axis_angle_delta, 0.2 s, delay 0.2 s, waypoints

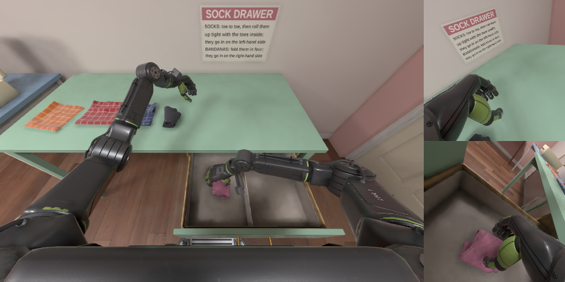R 350 -34 65, -1 -11 -99, 7 99 -11, 61, tips 15 9 124, 21 85 125, 4 85 125, -13 85 122, -28 88 110. L 683 96 319, 4 -37 -93, -92 36 -18, 29, tips 15 -25 124, 21 -69 125, 4 -69 126, -13 -70 122, -28 -71 109. Base. Head 0 52. Camera 99 0 721, 61 0 -79, 0 -100 0

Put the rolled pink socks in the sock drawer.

right position: 0.1 0.0 3.2; rotation: -0.46 0.88 -0.13 0.1; gripper: 6.6; thumb: 0.0 -0.3 0.0; index: 0.0 0.2 0.0; middle: 0.0 0.2 0.0; ring: 0.0 0.3 0.0; little: 0.0 0.2 -0.1
left position: 0.0 0.1 0.0; rotation: -0.07 0.76 0.65 0.8; gripper: 2.8; thumb: 0.0 -0.1 0.0; index: 0.0 0.0 0.0; middle: 0.0 0.2 0.0; ring: 0.0 0.1 0.0; little: 0.0 0.0 0.0
base: 0.0 0.0 0.0
